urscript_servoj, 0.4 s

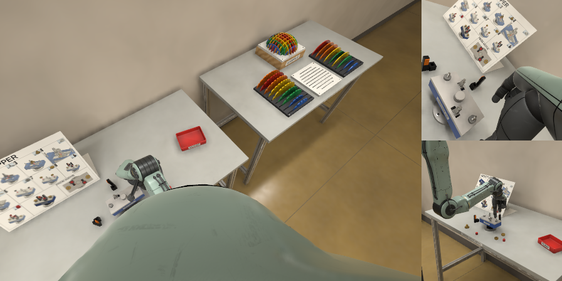R joints -26 -3 108 17 -73 -29, 455 270 152, 0 -1 -100, 57 82 -1, 54, tips 19 6 149, 19 105 150, 8 53 90, -13 48 79. Torso joints 842. Base. Camera 99 -9 988, 53 -8 -85, -15 -99 0
servoj([-0.4615, -0.0462, 1.8860, 0.3038, -1.2746, -0.5093])
rq_move(135)
set_thumb([0.019, 0.006, 0.149])
set_index([0.019, 0.105, 0.150])
set_middle([0.008, 0.053, 0.090])
set_ring([-0.013, 0.048, 0.079])
set_torso([0.842])
set_base([0.000, 0.000, 0.0000])

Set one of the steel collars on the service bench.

servoj([-0.4888, -0.0281, 1.8001, 0.3012, -1.1953, -0.5039])
rq_move(187)
set_thumb([0.022, 0.022, 0.128])
set_index([0.022, 0.088, 0.130])
set_base([0.000, 0.000, -0.0005])
